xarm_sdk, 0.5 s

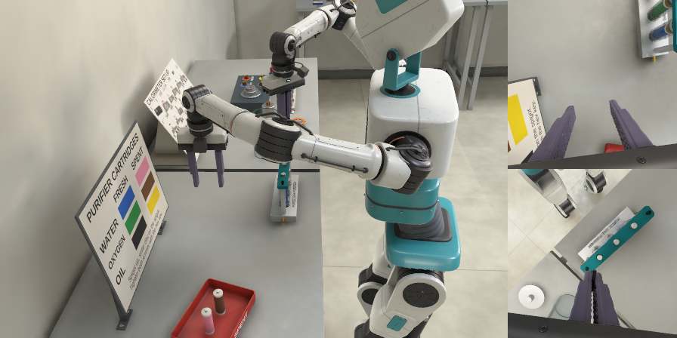R 403 -141 248, 0 0 -100, 70 71 0, 4. L 570 150 203, 0 0 -100, -99 -13 0, 60. Base. Camera 136 1225 995, 22 -80 -55, -97 -23 -6
right.set_servo_cartesian([403.4, -141.4, 248.3, 180.0, 0.0, 135.6])
right.set_gripper_position(29)
left.set_servo_cartesian([570.1, 149.9, 203.3, 179.8, 0.1, -82.7])
left.set_gripper_position(398)
base.move(0.0, 0.0, 0.0)

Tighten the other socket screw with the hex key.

right.set_servo_cartesian([399.9, -100.7, 256.7, 179.9, -0.3, 197.6])
right.set_gripper_position(0)
left.set_servo_cartesian([570.2, 150.1, 203.1, 179.8, 0.1, -82.7])
base.move(-0.1, 0.0, 0.0)
